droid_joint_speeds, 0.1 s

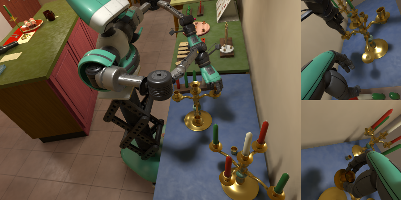R joints 90 19 -98 91 58 -103 126, 508 -61 250, 1 1 -100, 58 -81 0, 23, tips 15 28 124, 24 66 125, 6 66 125, -10 43 55, -22 42 51. L joints 103 74 -108 124 96 -46 -14, 398 166 274, 0 1 -100, -49 87 1, 42, tips 16 -18 124, 23 -75 125, 6 -75 125, -10 -40 66, -21 -39 60. Torso joints 342. Base. Camera 503 -862 1022, -29 65 -70, 96 20 -22

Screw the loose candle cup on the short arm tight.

[0.18, -0.14, -0.20, -0.20, 0.39, -0.02, 0.37, 0.91, 0.000, 0.000, 0.000, 0.000, 0.000, 0.000, 0.000, 0.000, 0.000, 0.000, 0.000, 0.000, 0.000, 0.000, 0.000, 0.02, 0.00, 0.01, 0.02, -0.01, -0.02, 0.04, 0.56, 0.000, 0.000, 0.000, 0.000, 0.000, 0.000, 0.000, 0.000, 0.000, 0.000, 0.000, 0.000, 0.000, 0.000, 0.000, -0.007, 0.000, 0.000, 0.00]
